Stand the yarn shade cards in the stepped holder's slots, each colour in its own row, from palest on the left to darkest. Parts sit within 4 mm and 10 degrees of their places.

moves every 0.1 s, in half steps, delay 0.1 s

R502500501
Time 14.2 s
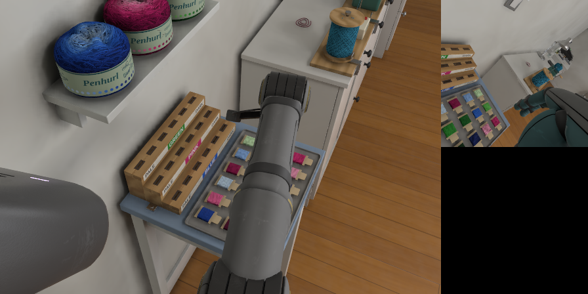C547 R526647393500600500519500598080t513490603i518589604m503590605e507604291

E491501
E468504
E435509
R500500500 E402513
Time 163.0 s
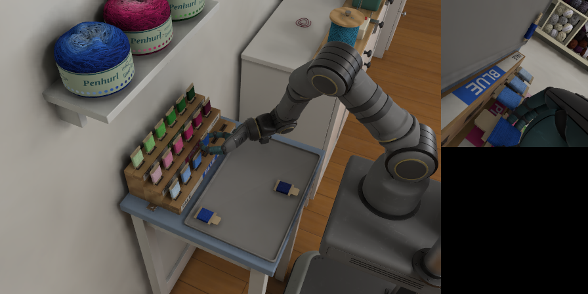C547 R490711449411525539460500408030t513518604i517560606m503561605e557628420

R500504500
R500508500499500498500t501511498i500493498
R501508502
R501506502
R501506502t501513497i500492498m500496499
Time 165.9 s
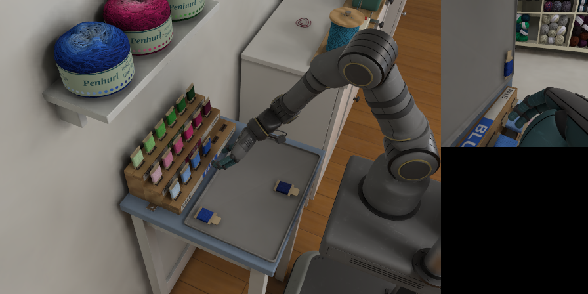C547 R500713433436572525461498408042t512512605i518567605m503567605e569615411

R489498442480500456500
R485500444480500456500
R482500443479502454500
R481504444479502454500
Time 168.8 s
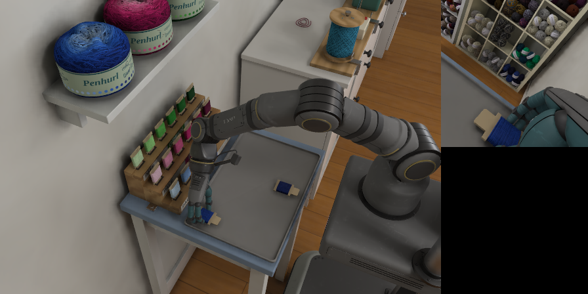C547 R490726399514598489454496411030t513519604i517561605m503561605e550633402

R524442551520500539500t501511498
R529444564522500540500t501513497i500491498m501496499
R530450575523502542500t501514497
R530456579523502542500m500495498
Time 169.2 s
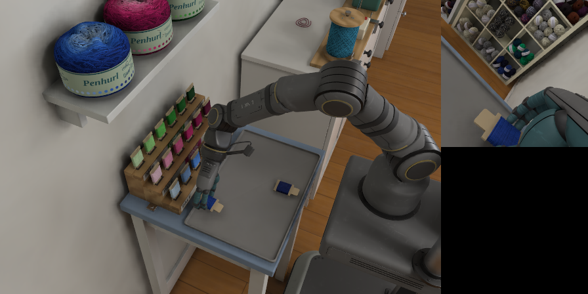C547 R493717408492600500455496411030t513518604i518561605m503561605e560621403

R529460582521502541500t501513497
R530466584522502540500
R529470585522500540500t500511498i500493499m500497500
R528474583522500540500t500509498i500494499
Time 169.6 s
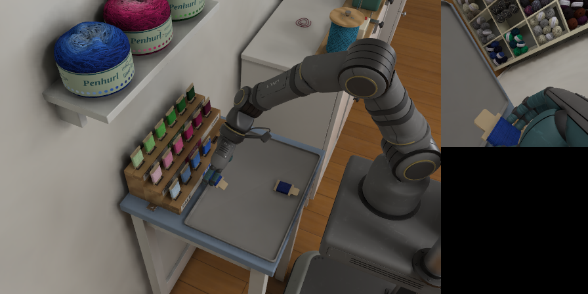C547 R496711420471595511454496411030t513518604i518560605m503561605e568615406

R526478584523500542500
R523482583523500542500i500494499
R520488585523498542500t501508499
R517492584523498542500i500495499
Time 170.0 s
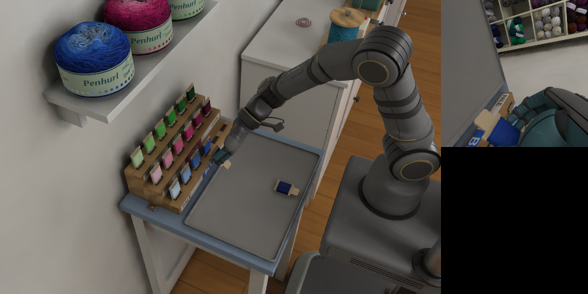C547 R500707434449583522455497411030t512518604i518561605m503561606e574612410

R513498585523496542500
R507504583523496542500
R496510580523496542500m500498499
R486518574522496543500
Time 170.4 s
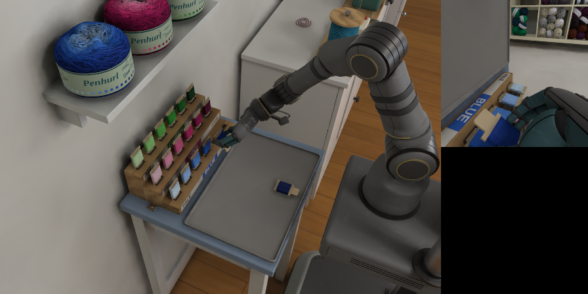C547 R502705450429563532458498409030t513518605i518561605m503561606e570616417

R478526560522498543500t500508498
R477532545521498541500
R481528527518498536500
R486522517516500528500t500509498m500497499
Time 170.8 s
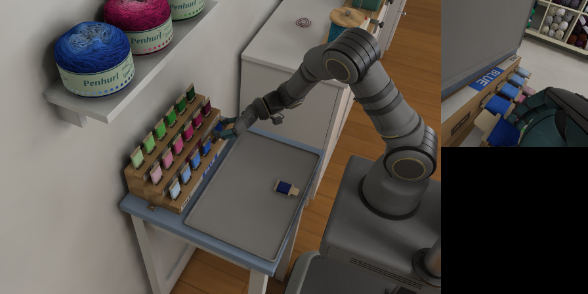C547 R498709460416540537460499408030t512518604i518561605m503561605e561625426

R492512507510500517500t501510498i499494499m500496499
Rt501511498i499493499
hold
R500500500
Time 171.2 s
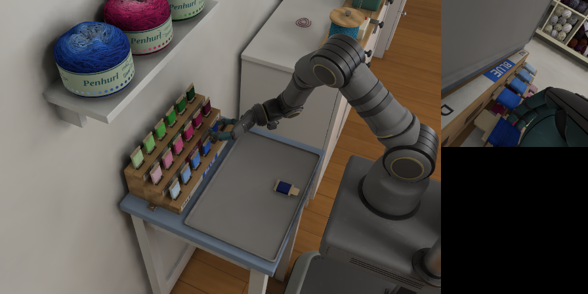C547 R496711461412529538460500408030t512518604i518561605m503561605e560628428

hold
hold
R501504502499498503500t501509498i500494498
R503508501
R503510501499498503500
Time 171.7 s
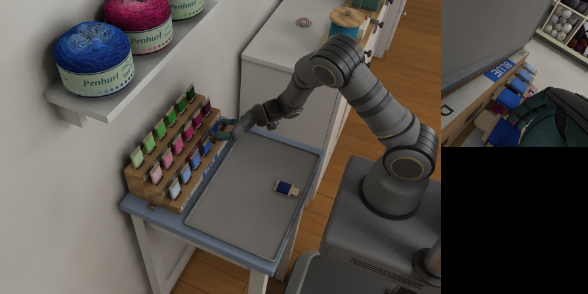C547 R496711461412529538460500408030t512518604i517561605m503561605e559628428

R501508502e491512500
R500506500t500511498
R500506500
R500508500
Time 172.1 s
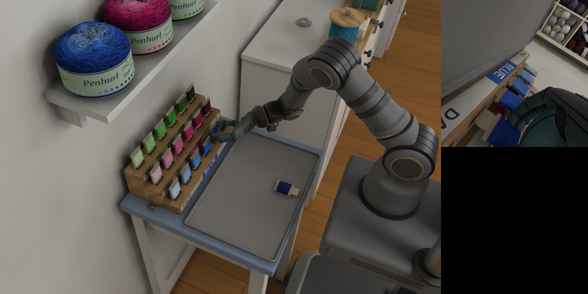C547 R497712461411528537461499408030t513518604i518560605m503561605e558630428

R500508500
Rt502512498i500493499
Rt503513498i500492499m501496499
Rt503515497i500491499m501495499
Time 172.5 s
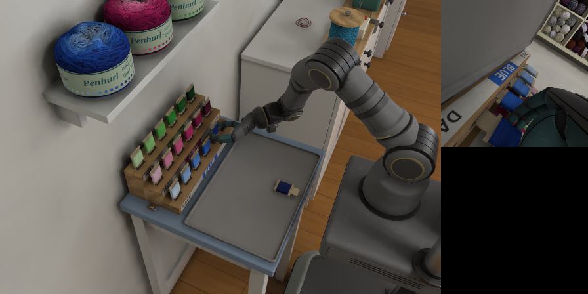C547 R497713461411527537461499408030t511518604i517560605m503561605e558631429

Rt503516496i500490498
Rt503515497i500491498
Rt504513497i500492498
R500502500t504512498m500496499
R500496500i501493499
R500492500t503511498
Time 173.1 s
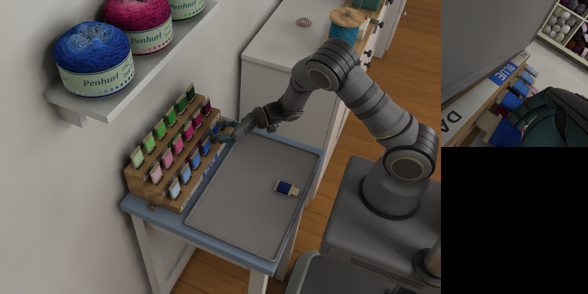C547 R497713461411527537461499408030t511518604i517560605m503561605e558631429

R498490501t503512498
R498490501t502509498i500494499m500497499
Rt501507499i499496499m500498499
Rt500507499
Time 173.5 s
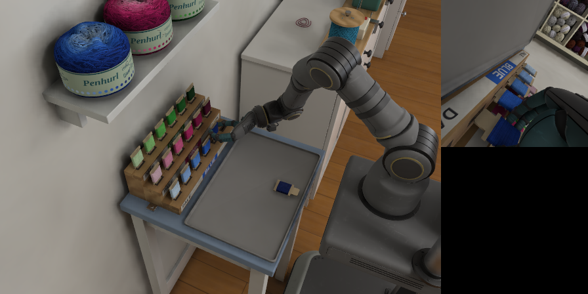C547 R496712461411528537461499408030t513518604i518561605m503561605e558630428

hold
Rt500508498i500495499
Rt500509498i500494499m500497499
Rt500510498i500493499m500496499
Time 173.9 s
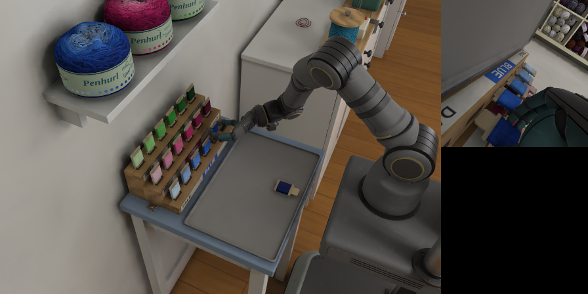C547 R496711461411528537461499408030t513518604i517561605m503561605e558630428

R500500500502500499500t500511498
R498502501506502499500
R498504501
R500506500
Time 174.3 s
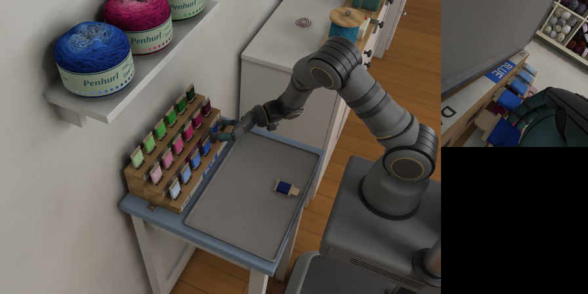C547 R496711461412528538461500408030t513518604i518561605m503561605e558629428

R500506500502500499500
R501506502
R501506502
R501508502
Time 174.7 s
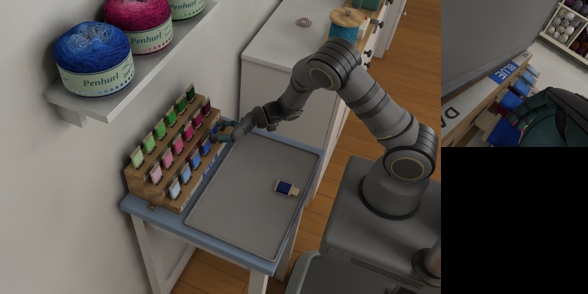C547 R496712461412527539461502408030t513518604i518561605m503561605e558630427

hold
Rt500510498
hold
hold
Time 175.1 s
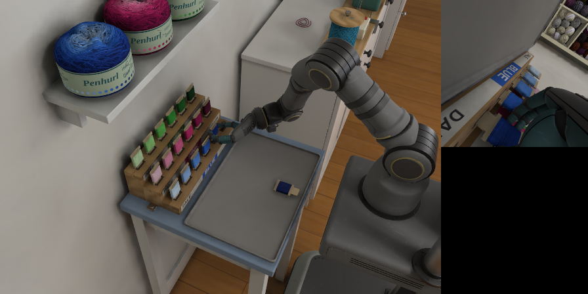C547 R496714461412527539461502408030t512518604i518561605m503561605e558631428

R500508500
R500516500t500507499i500495499m500497500
R500516500t500502500i500498500m500499500
Rt500499500i500501500m500501500
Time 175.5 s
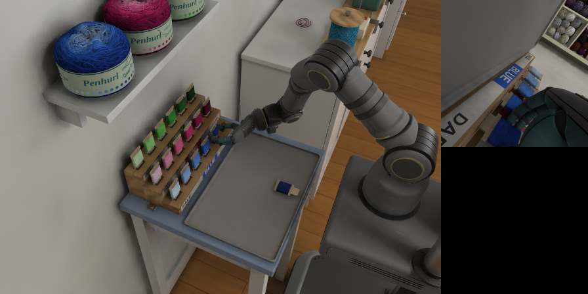C547 R496715461412527539461502408030t512518604i518561605m503561605e557631428

R500504500t500499500i500502500
R501502502499500498500t500499500i500502500m500502500
R508498498496500493500t500498500i500503500m500503500
R517492493495500487500t500497500i500503500m500503500
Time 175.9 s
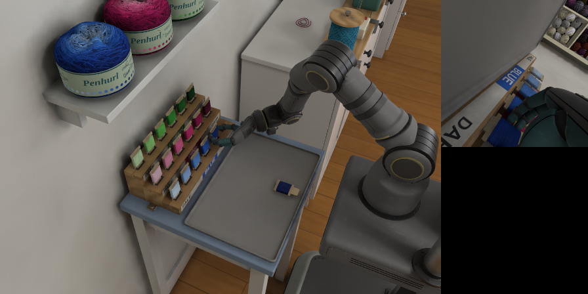C547 R497716461412529538461502408035t512516605i518563606m503563605e557632428

R532486484488500475500
R546482477483498466500i500502500
R556480469479498459500t501498500i500502500m500502500
R560482464479498454500
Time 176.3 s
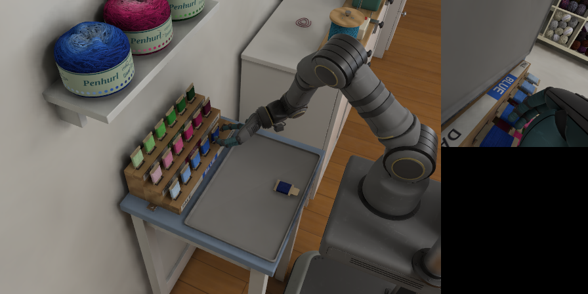C547 R503714457418546535462501408040t512513605i518566606m503566605e562624424

R560484460478496453500
R559488458478496453500t500499500
R557490455479496454500
R556494453481498453500m501500500
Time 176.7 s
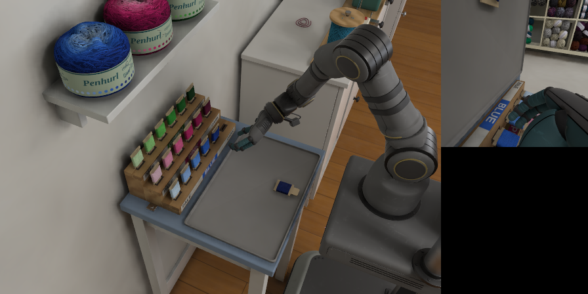C547 R513713451431567527463500407042t513512605i518567606m503567605e568618419

R555496451481498453500
R553500452480500452500
R553502450478500453500
R550504450478502453500
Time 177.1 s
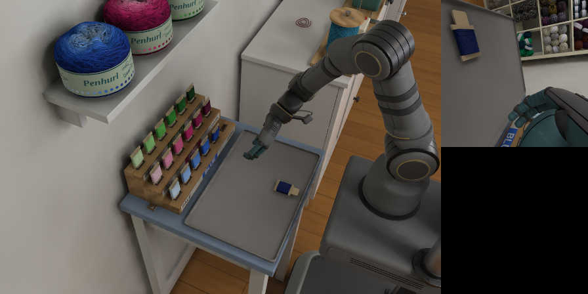C547 R523713442451586518464499407042t513512605i518567606m504567605e575612414

R550506450478502453500
R548508451478502453500e500496479
R547510449478502453500e492500482
R547514449478502453500e484504484
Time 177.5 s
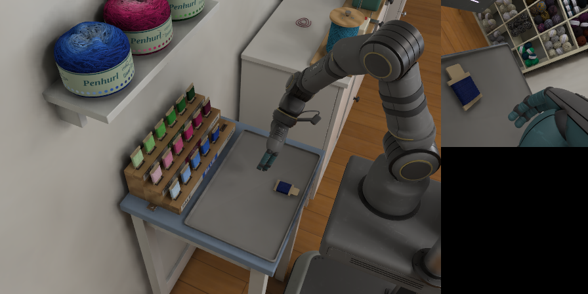C547 R533715432480598506462498407042t513512605i518567606m504567605e577611410

R546520447478502453500
R542526452479502454500
R532528462481502462500
R520526475486502471500
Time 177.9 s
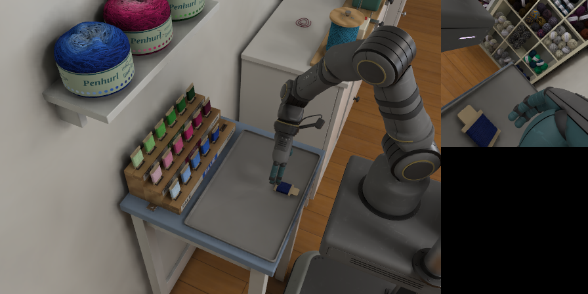C547 R540718424503600495461497408042t513512605i518567606m504567605e574612409

R511518487490502483500
R506510494495500491500
hold
hold
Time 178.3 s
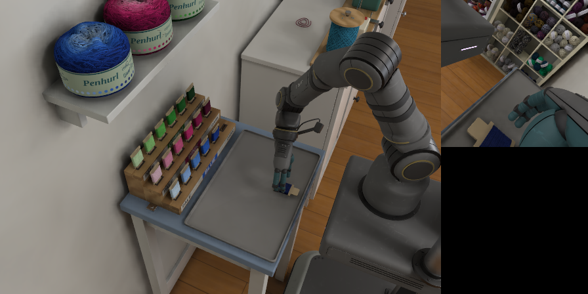C547 R542721421513599490460496409042t513512605i518567606m504567605e569615409

hold
R497514504
R497528504t500503500i500497500m500497500
R497536504t500505500i500495500m500495500
R499534503t500505500i500495500
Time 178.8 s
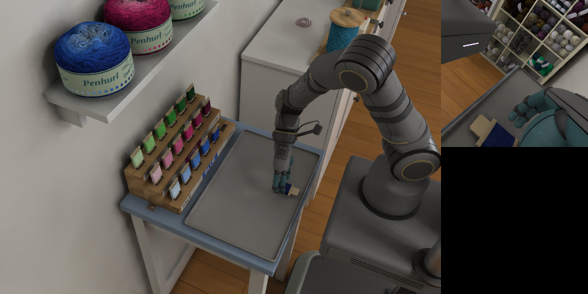C547 R542724422513599490460496409040t513513605i518565606m504565605e567617409

R499522503t500505500i500494500m500495500
Rt500504500m500496500
Rt500505499i500496499m500498499
R501504502501500502500t500512498i500493498m500497499
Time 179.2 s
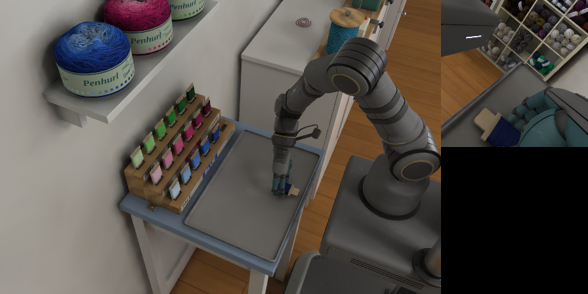C547 R542727422513599490460496409032t513516605i518561606m504561605e563619410

R501498502504500507500t501517496i500490497m500496498
R500486504505500513500t500516497m500496499
R495468512509502525500t501516496i499490498m500495499
R489450525514502533500t501511498i499493499m500496500
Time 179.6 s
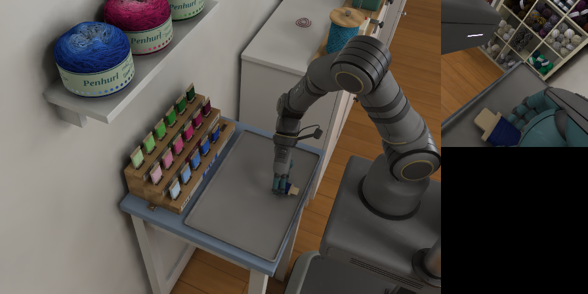C547 R542725423506600494460497408030t513518604i518560605m504561605e567616410

R478442542518504540500
R468442559521504541500t501510498
R463448569521504541500t500509498m500497499
R458454573522504543500i500493499
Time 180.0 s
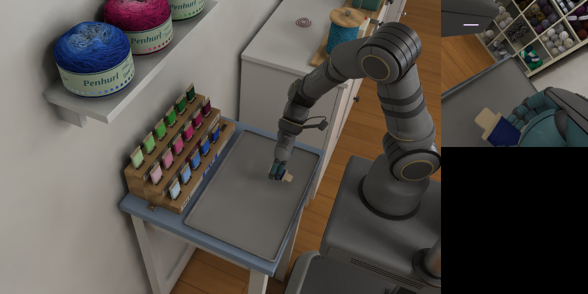C547 R537716431483598504459497409030t513518604i517560605m504561605e578610411

R458462573522504543500t500508499i500494499
R457466574522504543500
R456472573522504543500
R454476574522502543500i500495499
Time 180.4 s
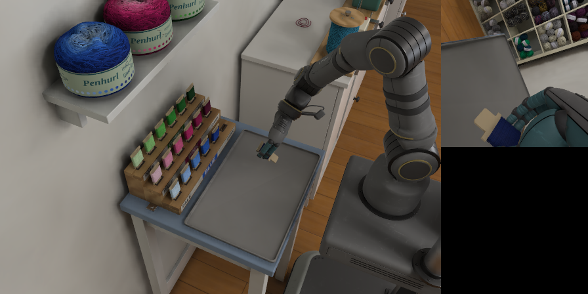C547 R529709444460590517457498410030t513517605i518560605m504560605e580610413

R455480571522502543500
R452484570522500543500t501508498m500498499
R453488567522500543500
R451494568522500543500t501507499i500496499
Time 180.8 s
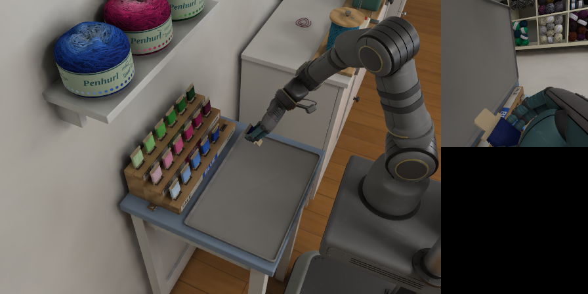C547 R520706456439575527458498409030t513517604i518560605m504561605e576613417

R450500567522498543500t501508499i500495499
R449506565522498543500t501511498i500493498m500497499
R447512561522498543500t501514497i500491498m500496499e447554548
R446518555520498544500t501515497
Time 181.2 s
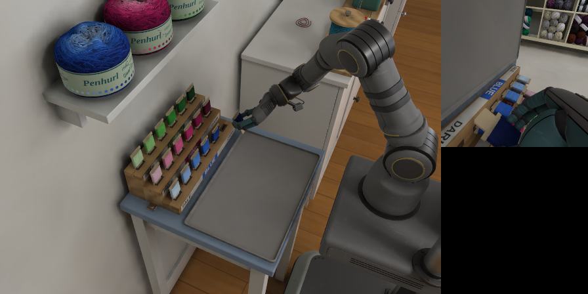C547 R512706466425557533459499409030t513517604i518560605m504561605e570618423

R452524545520498544500
R459530534520500544500i499491498
R472528520518500536500t501514497
R483522511514500529500
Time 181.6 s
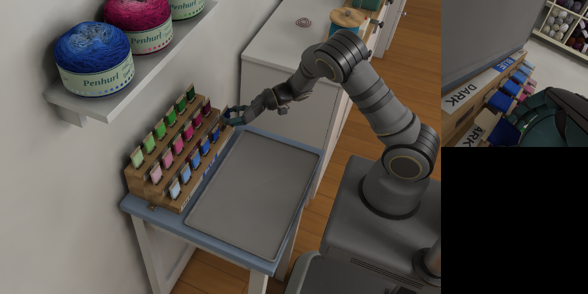C547 R503709473412530538460499408030t513518604i518560605m504561605e561630433

R491512505508500518500t501511498i500493499
Rt500508499i500494499m500497500
hold
hold
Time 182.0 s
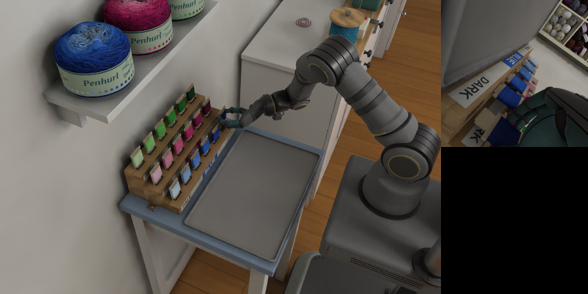C547 R502711474410522539460500408030t513517605i518560605m504561605e560634436

Ri500495499m500498499
Rt501508498
R500502500t501507498i500496499
R502506499501502502500
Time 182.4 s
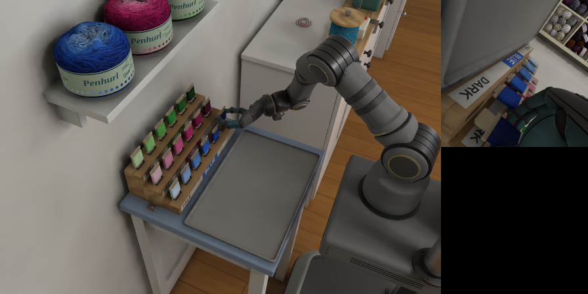C547 R502711474410522539460500408030t513517604i518560605m504561605e560634436

R501508497t500508499i499495499
R502508499t500511498i499493498m500497499
R500506500
R500506500t501512498i500492499m500496499
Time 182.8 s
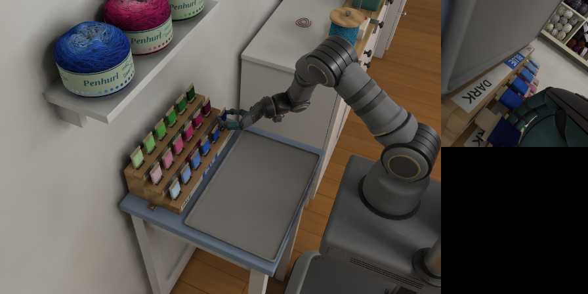C547 R502712474411521540459500409030t513518604i517560605m504561605e559634436

R500508500
R500508500
R500508500
R500504500t501510498i500493498
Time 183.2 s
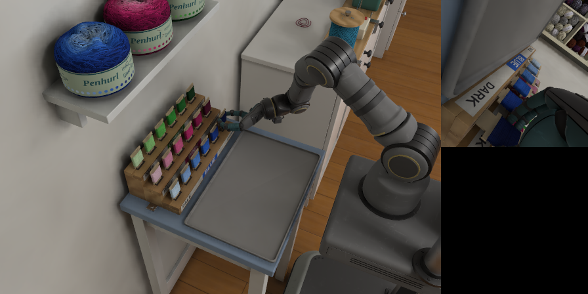C547 R502713474411521540459500409030t513518604i518560606m504561605e559635436

Rt501509498i500494498m500497499
Ri500494499
Rm500497500
Rt500510498
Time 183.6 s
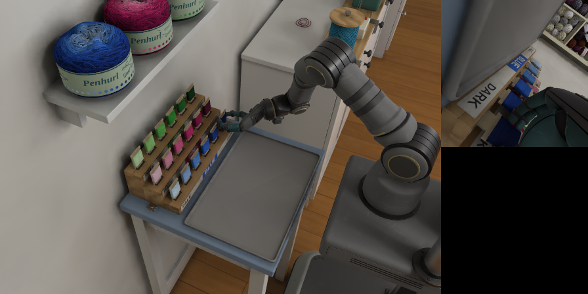C547 R502714474411521540459500409030t513518604i518560605m504561605e559636437

R500500500
R500506500
R500512500t500507499i500495499m500497499
R500512500t500502500i500498500m500499500
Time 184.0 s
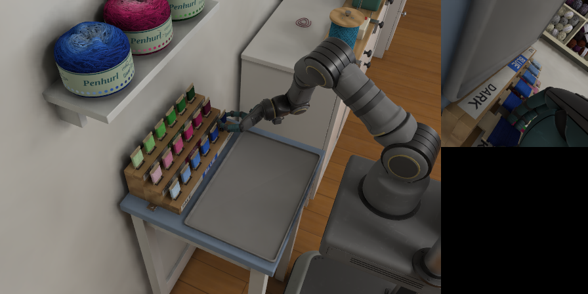C547 R502715474411521540459500409030t513518604i518560606m504561606e559636437

R500510500t500499500i500501500m500501500
Rt500499500i500502500m500502500
R503502501t500498500i500502500m500502500
R508498498500500496500t500498500i500503500m500503500
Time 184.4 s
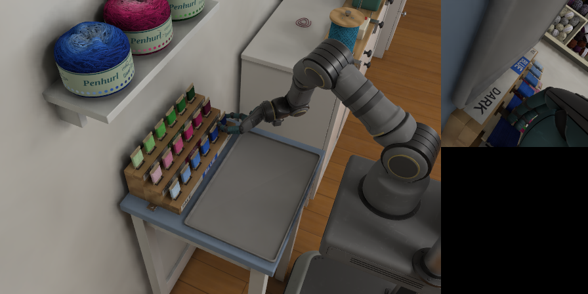C547 R502716474411521540459500409034t513516604i518562606m504563606e558637437

R519494494497502490500t500497500i500503500m500504500
R533488486495502487500t500498500i500504500m500503500
R549480482492502486500i500502500
R570468477491500484500t500494500i500507500m500506500
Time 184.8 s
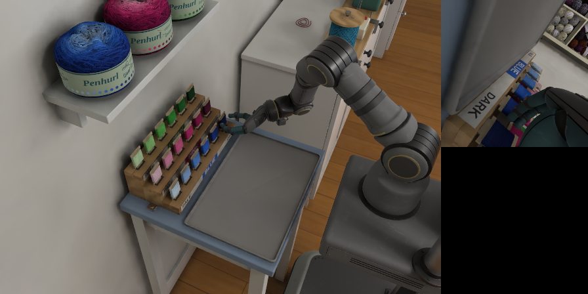C547 R506715472412526540459500409040t513513604i518566606m504566606e559635436

R585458476493500483500t500488500i500511500m500511500
R596446479493500483500t500486500i500514500m500514500
R599440484493502483500
R597434490491502484500
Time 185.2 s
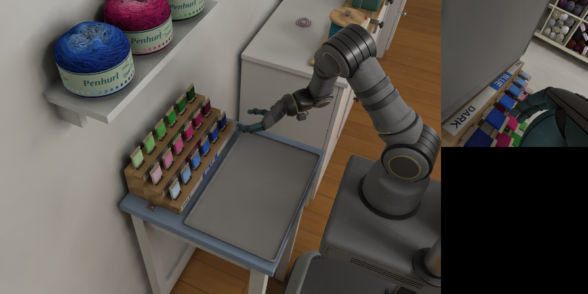C547 R522707468416537539458500409066t512500605i518580606m503579606e568622430

R596432492491500484500
R596432495491500484500
R593434499493500483500
R588440502493500483500
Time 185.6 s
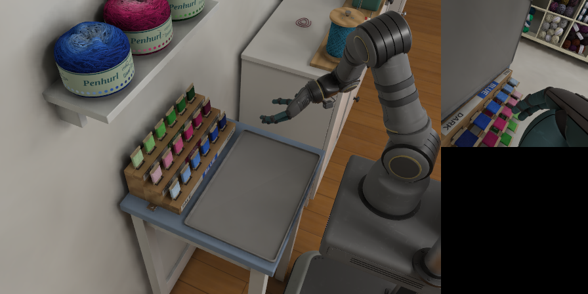C547 R536697467419545538457500410070t512498604i518581606m503581606e578614425

R577452503493500483500
R559472504491502484500
R541488505492502486500
R523498504494500490500
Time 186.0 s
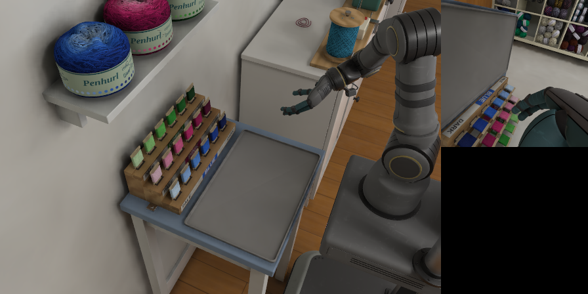C547 R549690467424554536457500410070t512498604i518581606m503581606e590608419

hold
hold
hold
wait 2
R498500501
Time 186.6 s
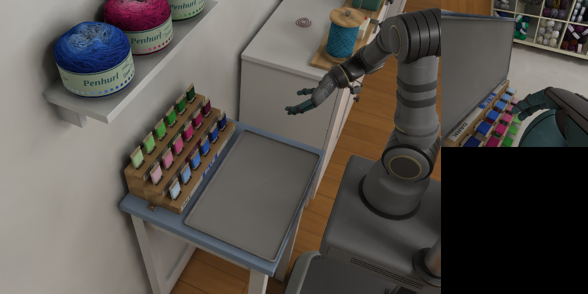C547 R551690467426557535457500410070t512498604i518581606m503581606e591607419

R496500500
hold
hold
hold
hold
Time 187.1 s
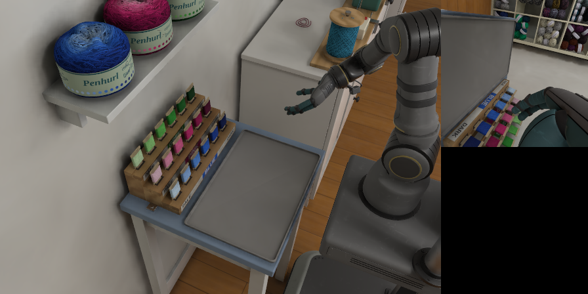C547 R551690467426557535457500410070t512498604i518581606m503581606e591607419

hold
hold
hold
hold
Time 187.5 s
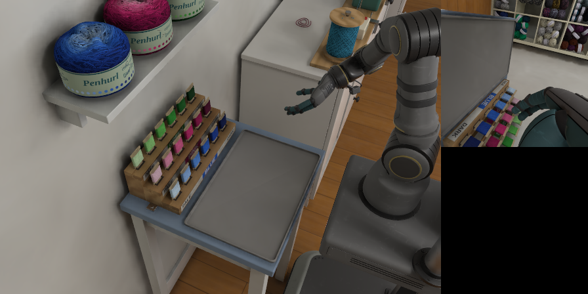C547 R551690467426557535457500410070t512498604i518581606m503581606e591607419

hold
hold
hold
hold
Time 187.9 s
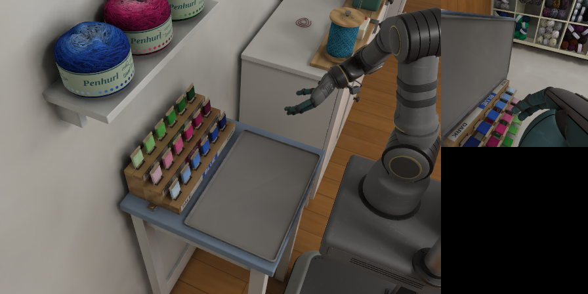C547 R551690467426557535457500410070t512498604i518581606m503581606e591607419

done
